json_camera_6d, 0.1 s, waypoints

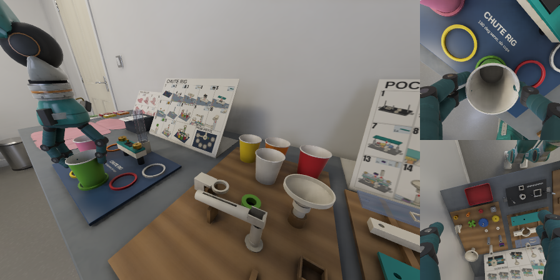R 358 -8 -231, 0 91 40, -70 -29 66, 126, tips 0 -75 146, 12 74 147, -12 74 147. L -317 47 351, 0 91 42, 100 -3 6, 58, tips 0 42 146, 12 -33 147, -12 -33 147. Base. Head 46 24. Camera 269, 0 -91 -41
{"right": {"position": [0.358, -0.008, -0.231], "rotation": [-0.717, 0.283, -0.637, -0.697, -0.288, 0.656], "gripper": 0.126, "thumb": [0.000, -0.075, 0.146], "index": [0.012, 0.074, 0.147], "middle": [-0.012, 0.074, 0.147]}, "left": {"position": [-0.317, 0.047, 0.351], "rotation": [-0.063, -0.423, 0.904, 0.998, -0.027, 0.057], "gripper": 0.058, "thumb": [0.000, 0.042, 0.146], "index": [0.012, -0.033, 0.147], "middle": [-0.012, -0.033, 0.147]}, "base": [0.000, 0.000, 0.000], "head": [0.800, 0.419]}

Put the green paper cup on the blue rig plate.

{"right": {"position": [0.357, -0.008, -0.230], "rotation": [-0.717, 0.293, -0.633, -0.697, -0.287, 0.657], "gripper": 0.126, "thumb": [0.000, -0.075, 0.146], "index": [0.012, 0.074, 0.147], "middle": [-0.012, 0.074, 0.147]}, "left": {"position": [-0.316, 0.047, 0.351], "rotation": [-0.065, -0.412, 0.909, 0.998, -0.026, 0.059], "gripper": 0.081, "thumb": [0.000, 0.055, 0.146], "index": [0.012, -0.049, 0.147], "middle": [-0.012, -0.050, 0.147]}, "base": [-0.001, 0.000, 0.000], "head": [0.794, 0.419]}
